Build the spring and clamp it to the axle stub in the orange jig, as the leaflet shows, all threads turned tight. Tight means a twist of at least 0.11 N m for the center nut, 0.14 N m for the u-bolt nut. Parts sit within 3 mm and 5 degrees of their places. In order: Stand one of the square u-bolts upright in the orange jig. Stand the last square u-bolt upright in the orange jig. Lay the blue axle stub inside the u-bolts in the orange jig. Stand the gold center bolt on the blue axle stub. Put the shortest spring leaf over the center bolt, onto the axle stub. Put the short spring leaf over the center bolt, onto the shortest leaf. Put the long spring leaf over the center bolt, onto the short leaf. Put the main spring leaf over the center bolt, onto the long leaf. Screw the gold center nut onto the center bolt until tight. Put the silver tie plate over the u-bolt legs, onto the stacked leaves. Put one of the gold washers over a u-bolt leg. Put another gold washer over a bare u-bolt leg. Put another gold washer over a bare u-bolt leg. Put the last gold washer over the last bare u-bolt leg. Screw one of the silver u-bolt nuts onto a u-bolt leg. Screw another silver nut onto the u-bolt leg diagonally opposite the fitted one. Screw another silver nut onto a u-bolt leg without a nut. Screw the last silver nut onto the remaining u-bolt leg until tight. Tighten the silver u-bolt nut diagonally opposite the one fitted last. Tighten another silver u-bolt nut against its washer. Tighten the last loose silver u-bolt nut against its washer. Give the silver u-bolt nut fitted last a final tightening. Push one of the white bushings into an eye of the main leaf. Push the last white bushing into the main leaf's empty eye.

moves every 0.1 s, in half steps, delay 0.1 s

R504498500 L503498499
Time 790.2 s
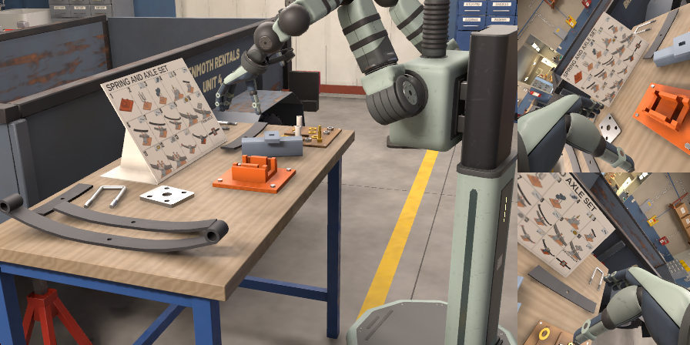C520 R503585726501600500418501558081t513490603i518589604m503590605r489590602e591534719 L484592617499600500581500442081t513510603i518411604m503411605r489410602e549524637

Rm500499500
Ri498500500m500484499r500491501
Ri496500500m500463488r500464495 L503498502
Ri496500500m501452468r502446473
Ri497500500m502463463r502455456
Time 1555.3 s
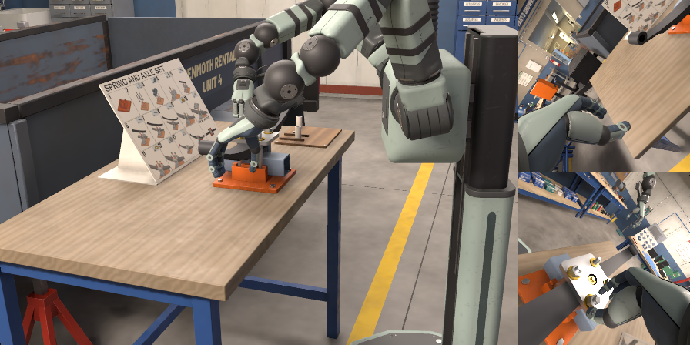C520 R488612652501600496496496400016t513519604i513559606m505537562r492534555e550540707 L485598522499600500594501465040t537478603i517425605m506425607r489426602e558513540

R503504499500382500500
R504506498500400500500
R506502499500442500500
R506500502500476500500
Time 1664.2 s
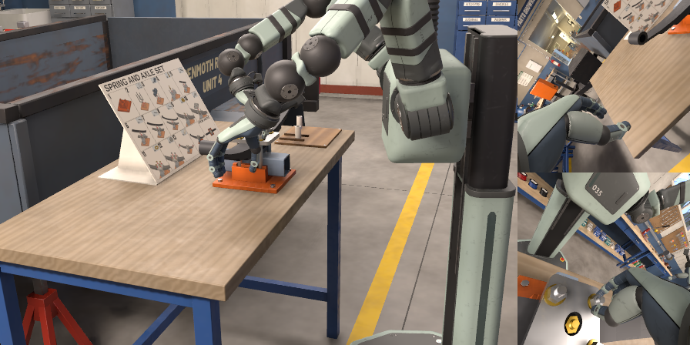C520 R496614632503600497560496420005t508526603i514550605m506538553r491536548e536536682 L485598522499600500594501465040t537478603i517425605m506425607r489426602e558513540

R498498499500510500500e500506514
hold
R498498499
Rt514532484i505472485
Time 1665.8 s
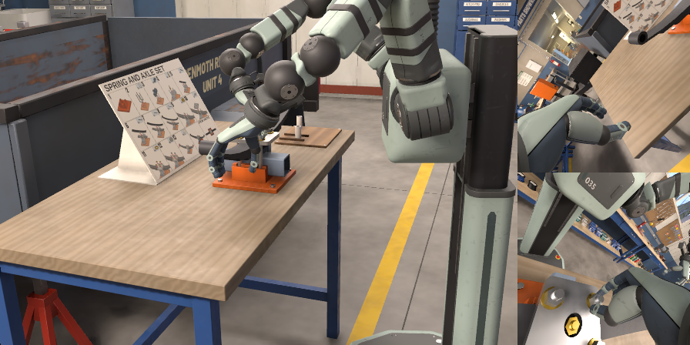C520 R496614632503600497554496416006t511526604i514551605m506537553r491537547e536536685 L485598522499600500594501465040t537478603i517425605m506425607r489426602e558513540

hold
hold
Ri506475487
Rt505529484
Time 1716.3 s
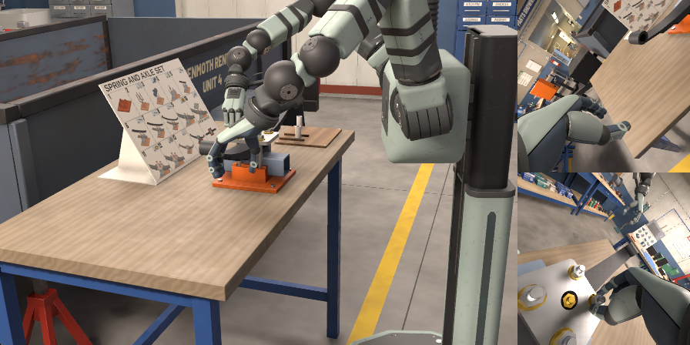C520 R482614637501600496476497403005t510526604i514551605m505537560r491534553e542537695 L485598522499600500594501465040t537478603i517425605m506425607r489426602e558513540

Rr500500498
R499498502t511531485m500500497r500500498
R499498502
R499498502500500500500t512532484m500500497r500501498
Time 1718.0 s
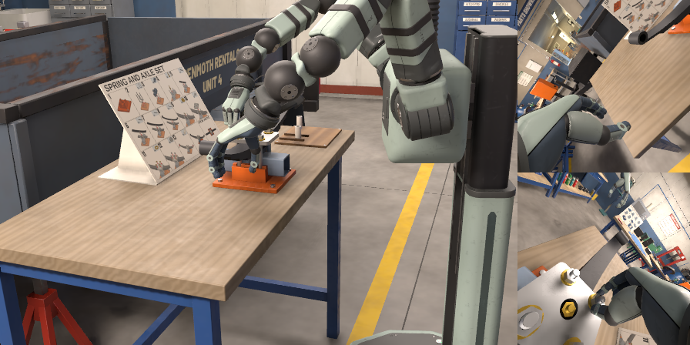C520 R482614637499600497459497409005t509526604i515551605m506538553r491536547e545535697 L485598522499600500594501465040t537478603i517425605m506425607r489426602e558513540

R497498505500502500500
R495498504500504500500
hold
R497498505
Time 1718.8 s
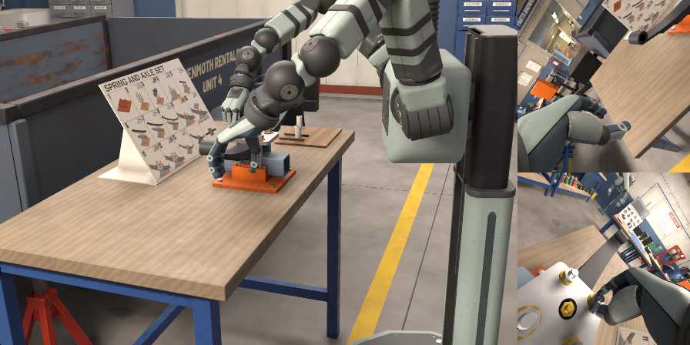C520 R482614637499600497457497410006t512526604i514551605m506538553r491536547e545535697 L485598522499600500594501465040t537478603i517425605m506425607r489426602e558513540

Rt499500500i499500500
Rt499499500i499500500
Ri499500499
Rt500499499i500500499
Rt500497499i500501499
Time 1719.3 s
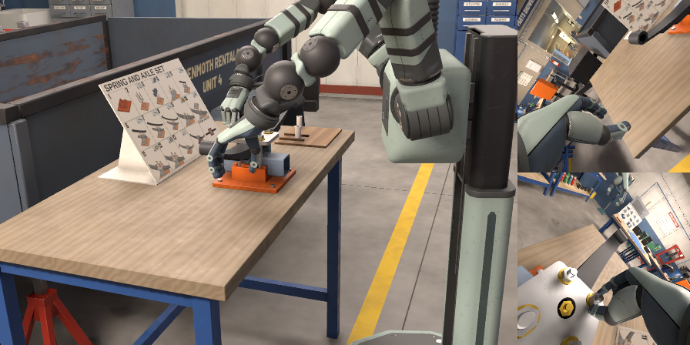C520 R481614637499600497457497410010t512524605i514554606m506538553r491536547e545535697 L485598522499600500594501465040t537478603i517425605m506425607r489426602e558513540

Rt500493500i500506500m500499503r500499502
Rt501495500i500507500m500500505r500498505
Ri499505500m500500506r500498506
R503496499i499501500m500500505r500498506
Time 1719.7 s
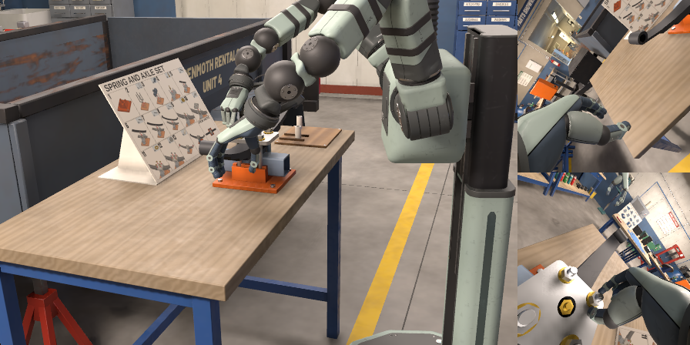C520 R481614638499600497457497410016t512519604i514559605m506537555r491535548e545535697 L485598522499600500594501465040t537478603i517425605m506425607r489426602e558513540

R503480499i499499500m500500504r500499504
R502462501m500499503r500500503
R502458501i500499500m500500503
R506466502500496500500m500500501
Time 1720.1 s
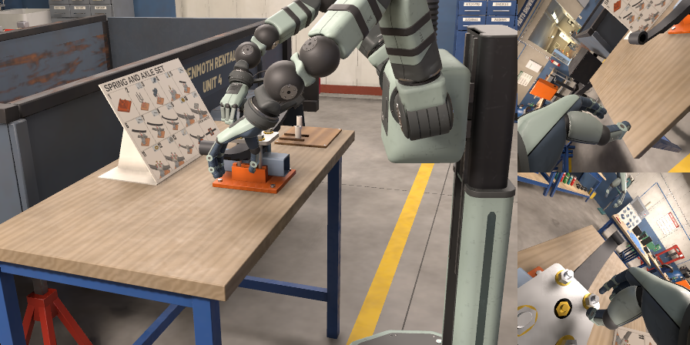C520 R481610638499600497457497410018t513518604i513560605m506537561r491534554e546534697 L485598522499600500594501465040t537478603i517425605m506425607r489426602e558513540

R516474505500480500500m500500501
R527482513500460500500
R542488520500438500500
R553492525500420500500
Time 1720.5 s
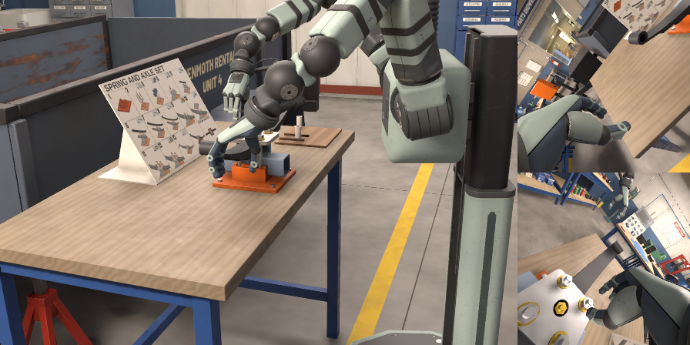C520 R484605639500600497471497404017t513518604i513560605m506537562r491534555e548532697 L485598522499600500594501465040t537478603i517425605m506425607r489426602e558513540

R559496526500412500500
R559500526500412500500
R553508522500422500500
R543518518500438500500
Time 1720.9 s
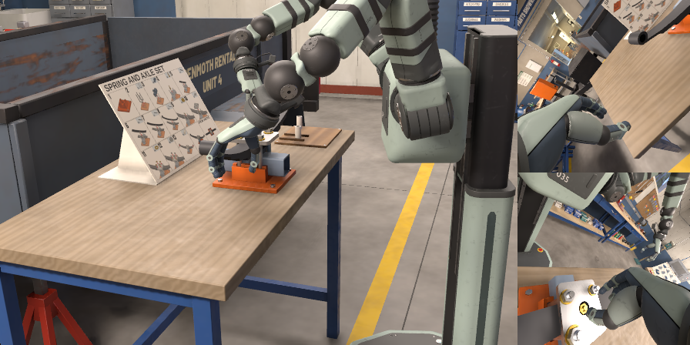C520 R494604644501600496523496403017t513518604i513560605m506537562r491534555e547532696 L485598522499600500594501465040t537478603i517425605m506425607r489426602e558513540

R527524510501462498500
R513524506501482498500
R506516502
R504508500
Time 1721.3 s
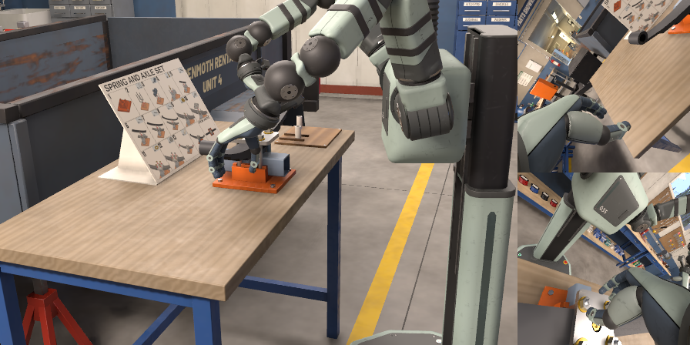C520 R501608647503600497559496419017t513518604i513560605m506537562r491534555e545531691 L485598522499600500594501465040t537478603i517425605m506425607r489426602e558513540

hold
hold
hold
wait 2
R501504503500472500500
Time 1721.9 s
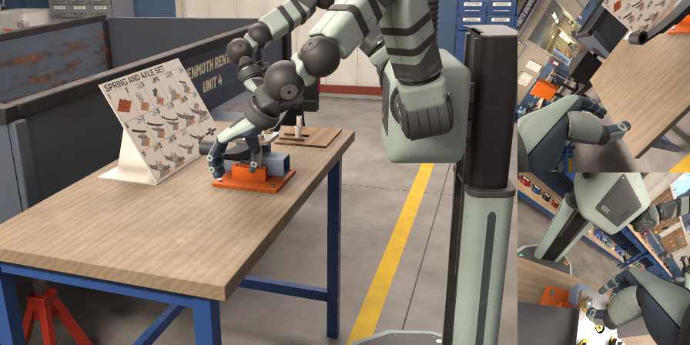C520 R502609647503600497559496419017t513518604i513560605m506537562r491534555e544531690 L485598522499600500594501465040t537478603i517425605m506425607r489426602e558513540

R501508503500450500500
R502516501500460500500
R503520502500482500500
R504514505
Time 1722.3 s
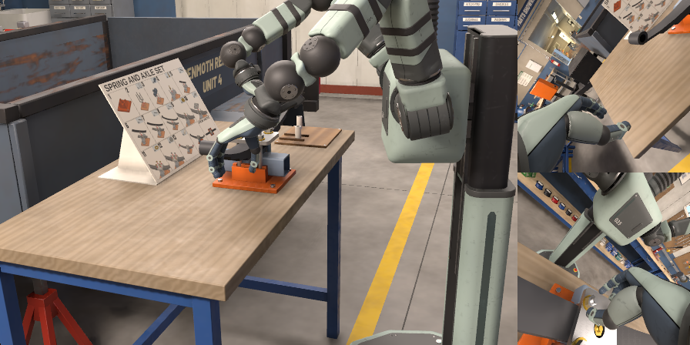C520 R501611647504600498576495436017t513518604i513560605m506537562r491534555e540532684 L485598522499600500594501465040t537478603i517425605m506425607r489426602e558513540

R504506505499498502500
hold
hold
hold
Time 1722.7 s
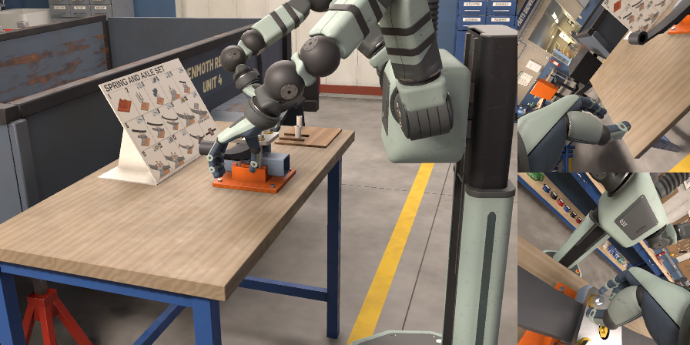C520 R502613648503600497578496438017t513518604i513560605m506537562r491534555e539532683 L485598522499600500594501465040t537478603i517425605m506425607r489426602e558513540

hold
hold
R502500501500502500500i500499500
R502502501501502498500t500504501i500496500
hold
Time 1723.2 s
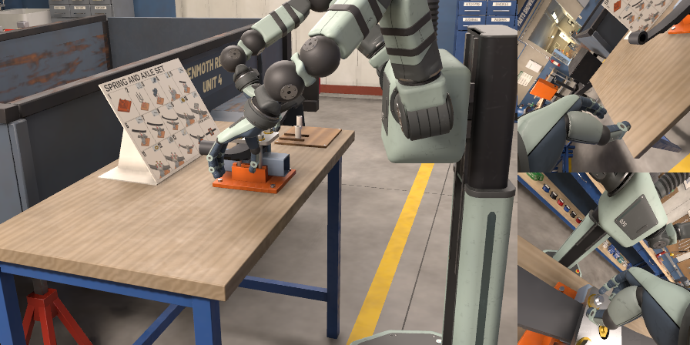C520 R502613647504600497578496438017t513518604i513560605m506537562r491534555e539532683 L485598522499600500594501465040t537478603i517425605m506425607r489426602e558513540

Ri500496500
Rt500505500i500495500
Rt500505500
Rt500505500i500495500
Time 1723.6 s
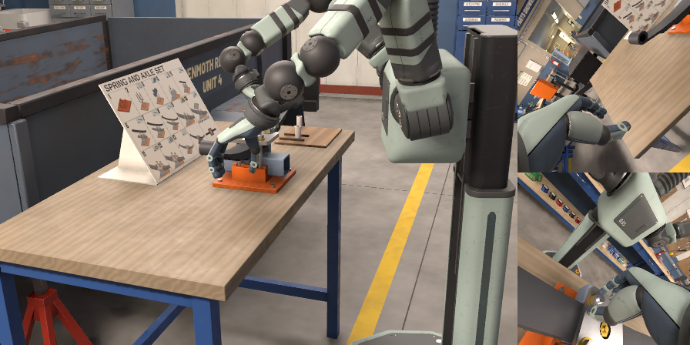C520 R502614647504600498578495437011t513523605i513555605m506537562r491534555e539533683 L485598522499600500594501465040t537478603i517425605m506425607r489426602e558513540

R503498499500504500500t500505500i500501500
R502498501500508500500t501512496i502488496m500500499r500500499
R502500501499514502500t502525489i504476489m500500497r500500497
R504500500501540503500t504533483i507467482
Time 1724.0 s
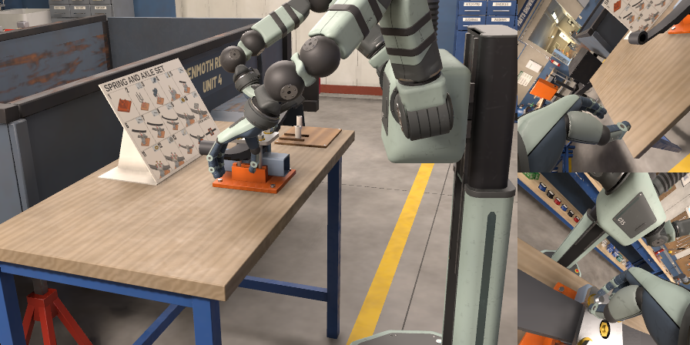C520 R502614647504600498576495435007t513526605i513554605m506537562r491534555e539533684 L485598522499600500594501465040t537478603i517425605m506425607r489426602e558513540

R506500499500564500500m500500497e532504561
R504498500500548500500m500500497r500500498
Rt508533483i505470483r500500498
R499498497500504500500t511532483m500500497r500500498
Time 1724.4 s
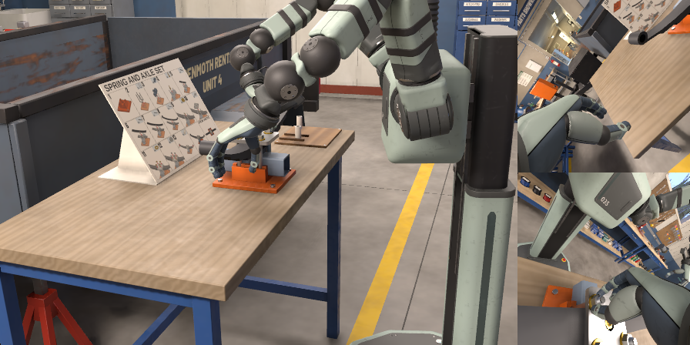C520 R502614648503600497551496414004t507527604i514551605m506537559r491534552e545533693 L485598523499600500594501465040t537478603i517425605m506425607r489426602e558513540

hold
Rt511532483i505470484m500500497r500501498
hold
hold
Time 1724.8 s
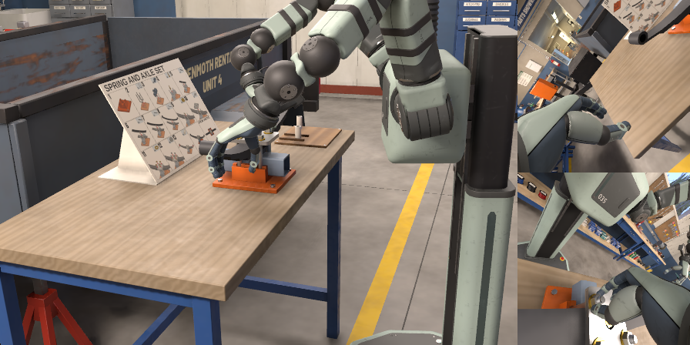C520 R502614647503600497549496413004t509527604i514551605m506537555r491535550e545533693 L485598522499600500594501465040t537478603i517425605m506425607r489426602e558513540

R499498497500510500500t511533483m500501498r500501498
R499498497500518500500
R498498499499514502500
hold
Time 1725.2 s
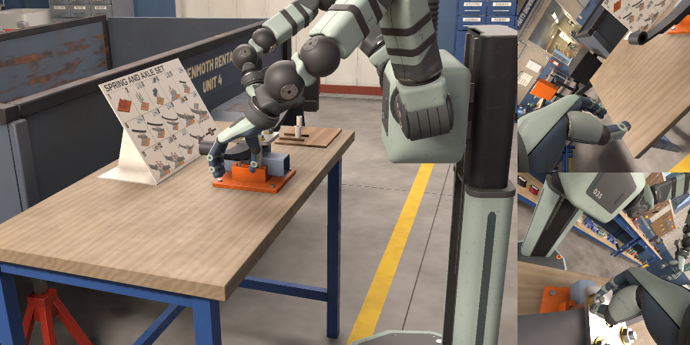C520 R502614647503600497543496410005t511527604i514551605m506538553r491536548e546533694 L485598522499600500594501465040t537478603i517425605m506425607r489426602e558513540

hold
hold
R502500501502534501500
R503500499502564501500
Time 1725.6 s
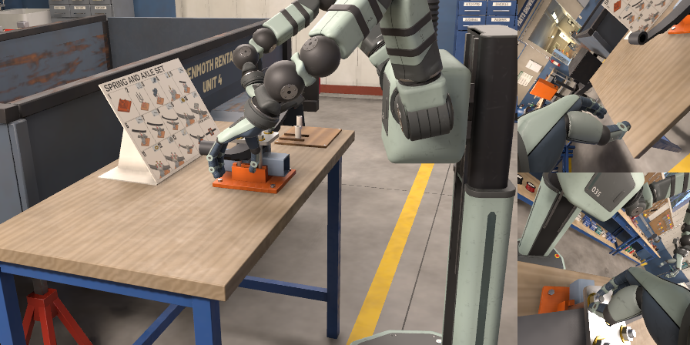C520 R501614647503600497540496408006t514526604i514551605m506538553r491536547e546533695 L485598522499600500594501465040t537478603i517425605m506425607r489426602e558513540

R504498500500550500500
hold
hold
R501500498500500500500
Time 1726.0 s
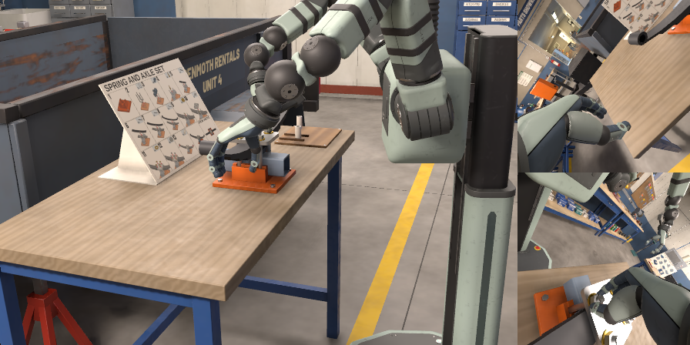C520 R502614647502600497513497401005t512527604i514552605m506538553r491536547e552532700 L485598522499600500594501465040t537478603i517425605m506425607r489426602e558513540

hold
R502500501500522500500e512504518
R503500499500560500500
R504498500499566502500
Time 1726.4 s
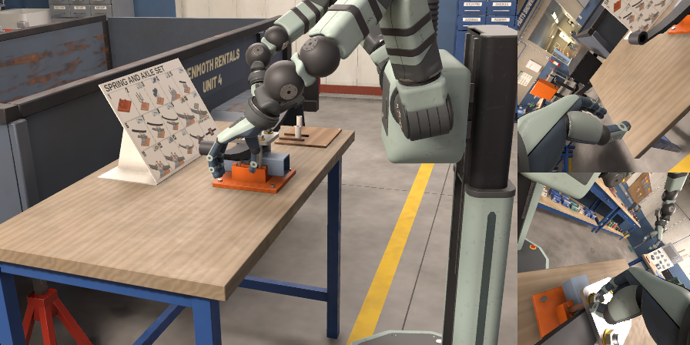C520 R501614647501600497501497400005t514526604i514551605m506538553r491536547e553532702 L485598522499600500594501465040t537478603i517425605m506425607r489426602e558513540

R503500502499536502500
R502500501500510500500
Rt509533483i506470483
hold
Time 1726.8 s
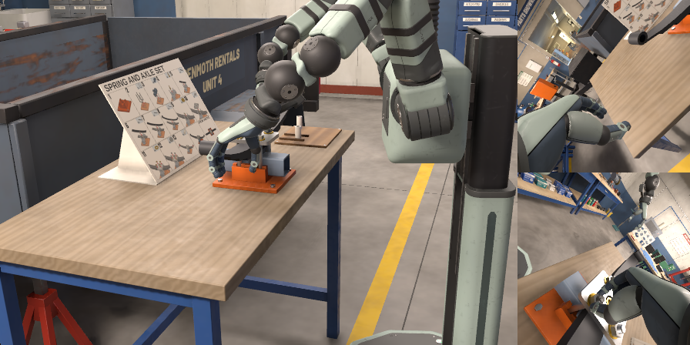C520 R502614647500600497477497403005t512527604i514552605m506538553r491536547e558532706 L485598522499600500594501465040t537478603i517425605m506425607r489426602e558513540

hold
hold
R502500501
hold
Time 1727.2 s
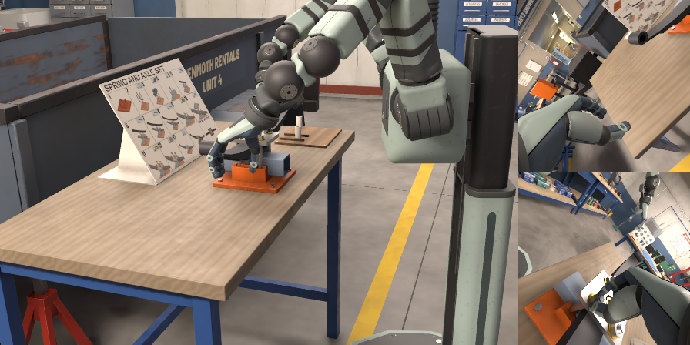C520 R501614647500600497477497403005t515527604i513551605m506538553r491536547e558532706 L485598522499600500594501465040t537478603i517425605m506425607r489426602e558513540

hold
R502500501500508500500
R502500501500540500500
R503500502502570501500
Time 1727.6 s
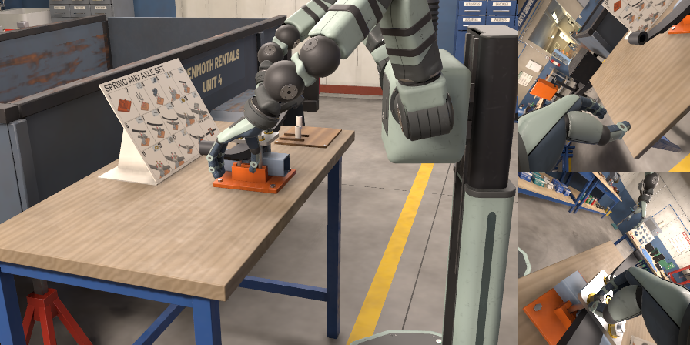C520 R501614647500600497472497404005t515526604i513551605m506538553r491536547e558532706 L485598522499600500594501465040t537478603i517425605m506425607r489426602e558513540

R503500502500554500500
R503500502500522500500t504533483
hold
R502500501
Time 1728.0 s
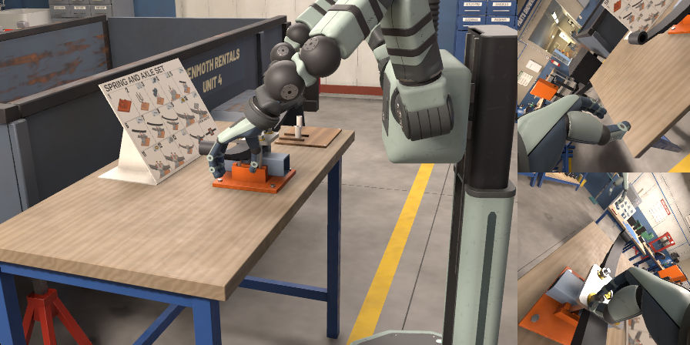C520 R502614647499600498445497417005t515527604i513552605m506538553r491536547e563530706 L485598522499600500594501465040t537478603i517425605m506425607r489426602e558513540

hold
R502500501500504500500
R502500501500506500500
hold
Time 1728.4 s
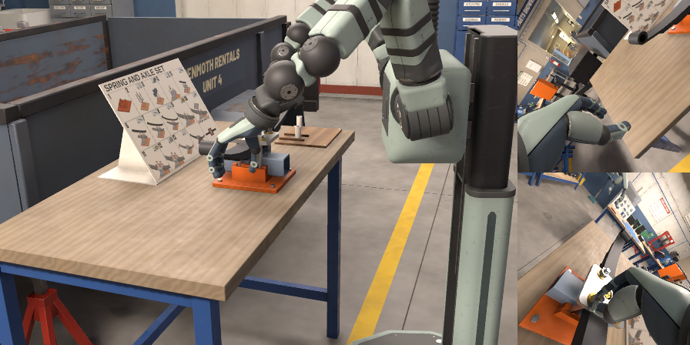C520 R501614647499600498443498418005t515527604i513552605m506538553r491536547e563529706 L485598522499600500594501465040t537478603i517425605m506425607r489426602e558513540

hold
Rt503525489i505476489
R502498501500498500500t501509497i501491497
R503496499500494500500t500499500i500501500
R503494499500484500500
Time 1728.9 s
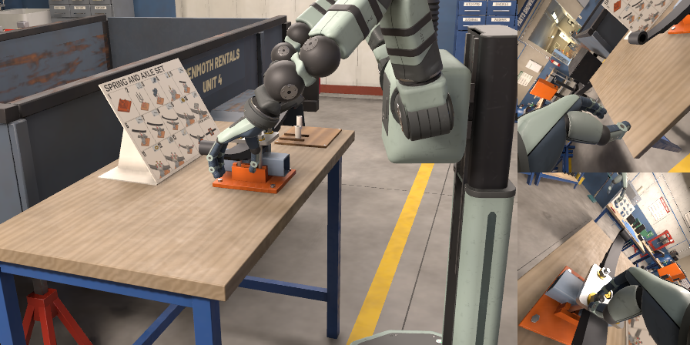C520 R502614647499600498444498417006t515526604i513553605m506538553r491536547e563529706 L485598522499600500594501465040t537478603i517425605m506425607r489426602e558513540

R502492501500450500500t500499500
R502490501500414500500i500500499
R502494501500394500500t500498500i500502500
R502498501500390500500t499493500i500506500m500499503r500499502
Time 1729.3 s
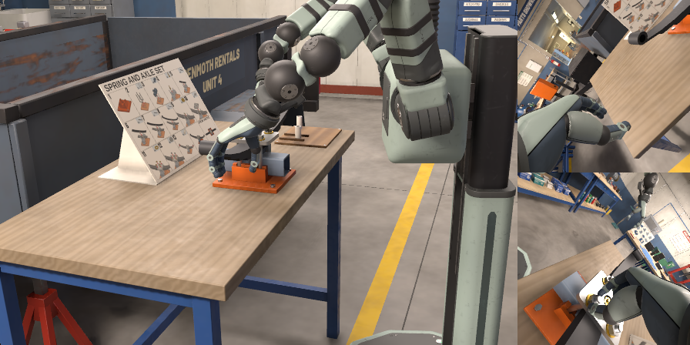C520 R502612647500600497485498401009t515525604i513555605m506538553r491536547e559531705 L485598522499600500594501465040t537478603i517425605m506425607r489426602e558513540

R504500500498390499500t499494500i500508500m500500505r500499504
R504498500498392499500t499496500i500505500m500500506r500499504
R503500502500392500500t499499500i500501500m500500505r500499505
R503502502500390500500i500498500m500500504r500499504
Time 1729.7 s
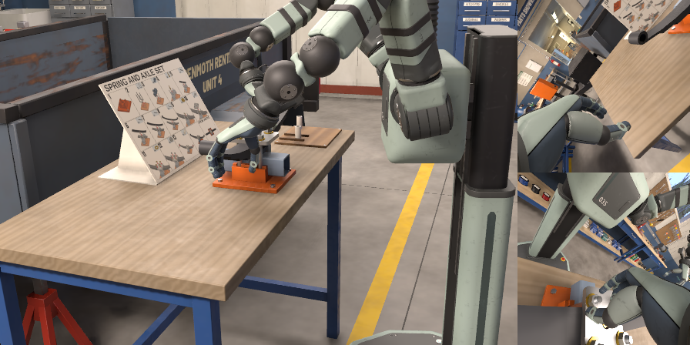C520 R501612647503600497560496420018t514519604i513561605m506537558r491535551e545532693 L485598522499600500594501465040t537478603i517425605m506425607r489426602e558513540

R502504501501390498500t499500500m499499504r500499504
R502506501501398498500i500499500
R503504499500432500500
R503502502500468500500
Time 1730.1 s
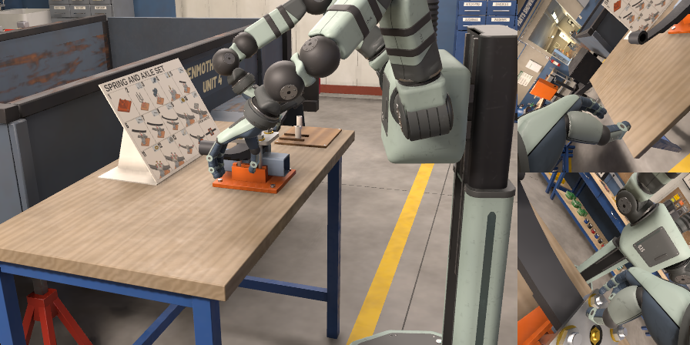C520 R501613648505600499597495477017t513519604i513560605m505536562r491534555e536532669 L485598522499600500594501465040t537478603i517425605m506425607r489426602e558513540

R504500505500488500500
hold
R502500501
hold
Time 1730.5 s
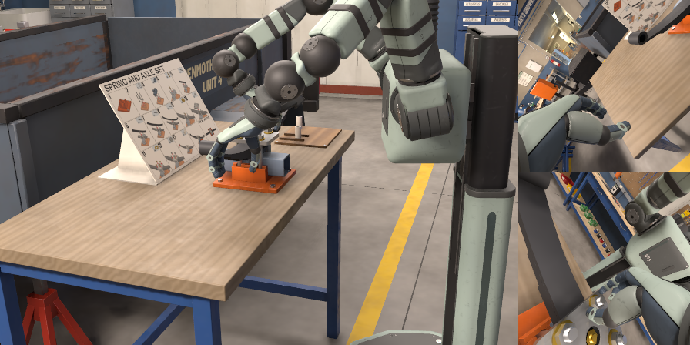C520 R501614648505600500600495492017t513519604i513560605m505536562r491534556e535532663 L485598522499600500594501465040t537478603i517425605m506425607r489426602e558513540

hold
hold
R502500501499508502500t500502500i500499500
R502502501499514502500t500505500i500496500
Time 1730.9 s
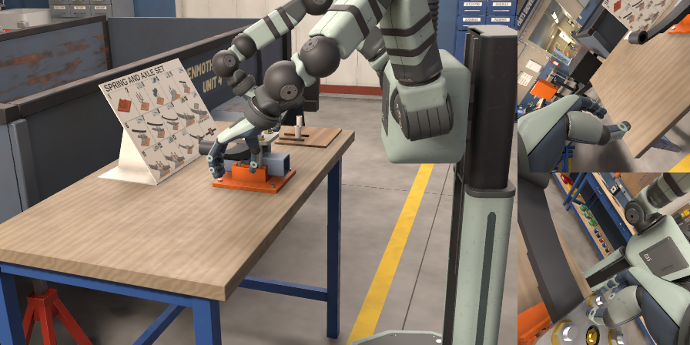C520 R501614648505600500600495491017t513519604i513560605m505536562r491534556e535532663 L485598522499600500594501465040t537478603i517425605m506425607r489426602e558513540

hold
R503500502500504500500t500504500i500495500
Rt500504500i500495500
Rt500504500i500495500
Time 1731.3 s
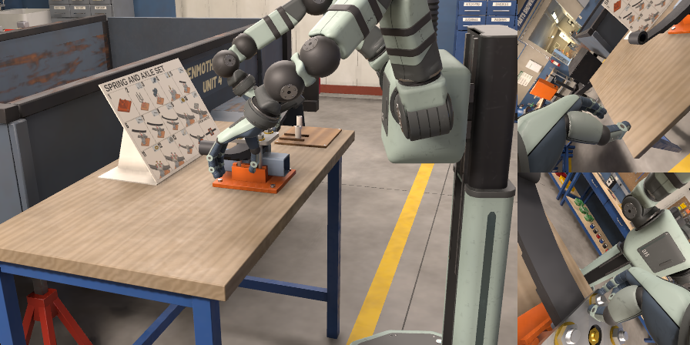C520 R501614648504600499599496485010t513523604i513556605m505536562r491534556e535532666 L485598522499600500594501465040t537478603i517425605m506425607r489426602e558513540

Ri500495500
R502500501499502502500t500506498i501493498
R502500501499506502500t501519493i503481492m500500498r500500498
R502500501500516500500t503530486i505471485m501500497
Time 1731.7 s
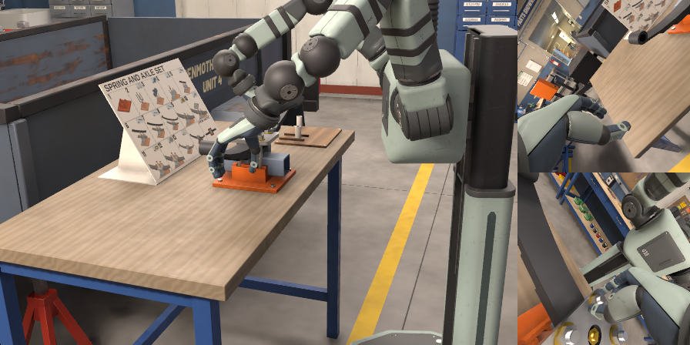C520 R501614647504600499599496484007t513525604i513553606m505536562r491534556e535532666 L485598522499600500594501465040t537478603i517425605m506425607r489426602e558513540

R502500501500542500500t504532484i506469483r500500497
R503498499500564500500t505532484i507468483m500500497
R503498499497548501500m500500497r500500498
R503498499499518502500t508532484r500500498
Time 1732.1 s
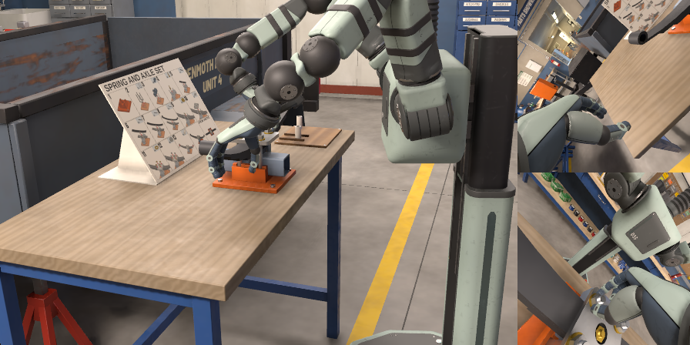C520 R502614648504600498589495454004t508527604i514552605m505536559r491534553e537533675 L485598522499600500594501465040t537478603i517425605m506425607r489426602e558513540

Rt511532484m500500497r500500498
hold
Rt512533483i506470483m500500497r500500498
hold
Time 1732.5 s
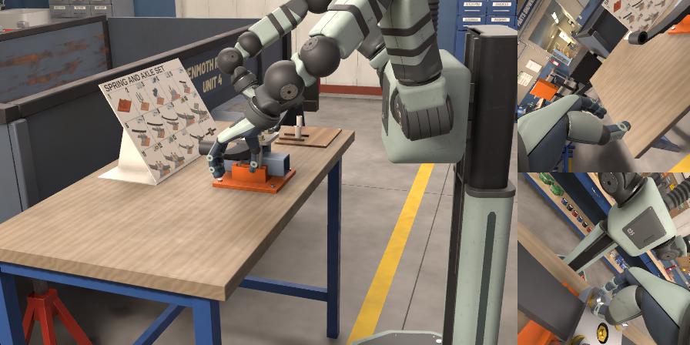C520 R502614648504600498587496451005t508527604i514552605m505536555r491534550e537533678 L485598522499600500594501465040t537478603i517425605m506425607r489426602e558513540

R499498497500502500500
R499498497500504500500t512533483m500501499r500501498
R499498497499504502500
hold
hold
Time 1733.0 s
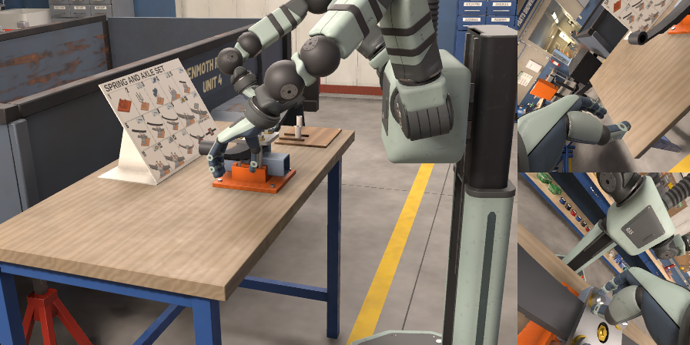C520 R502614648504600498586495450005t509527604i514552605m505537554r491534548e537533678 L485598522499600500594501465040t537478603i517425605m506425607r489426602e558513540

R499498494500502500500t512533483m500501499r500501499
R499498494500504500500
hold
hold
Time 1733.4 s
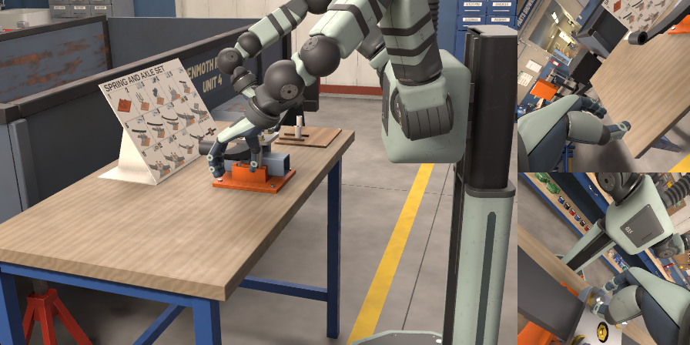C520 R502614647505600498586495449005t510527604i514552605m505538553r491535547e537533679 L485598522499600500594501465040t537478603i517425605m506425607r489426602e558513540

R499498494501502503500
R497500493501504503500
hold
hold
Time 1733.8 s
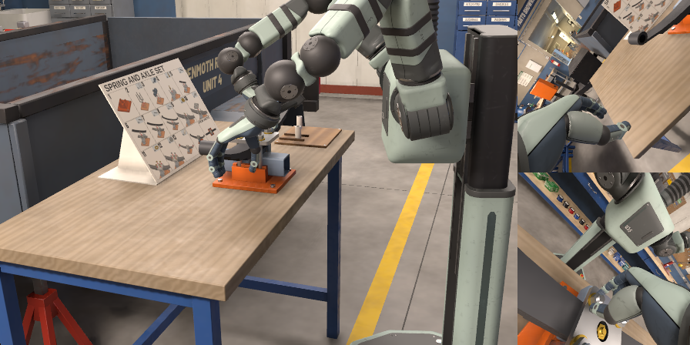C520 R501614647504600498585496447006t512526604i514552605m505538552r491536547e537533679 L485598522499600500594501465040t537478603i517425605m506425607r489426602e558513540

hold
R500498500t505518494i502484494
R502496501499498502500t499500500i500499500
R502496501500494500500t500499500i500501500
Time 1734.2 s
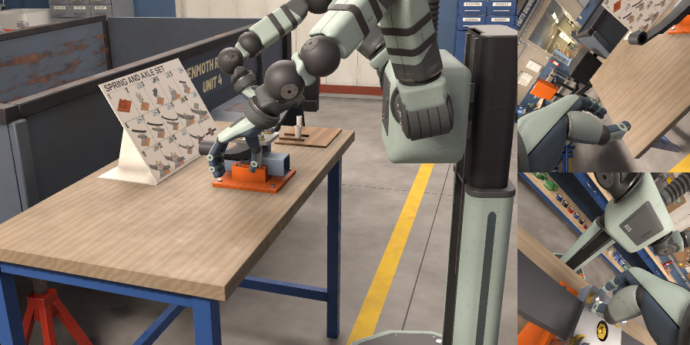C520 R501614647504600498585496447006t513526604i514552605m505538552r491536547e537533679 L485598522499600500594501465040t537478603i517425605m506425607r489426602e558513540

R502496501500486500500
R502498504500464500500t500500499
R502498504500446500500t500499500i500500499
R503498502500454500500t500495500i500504500
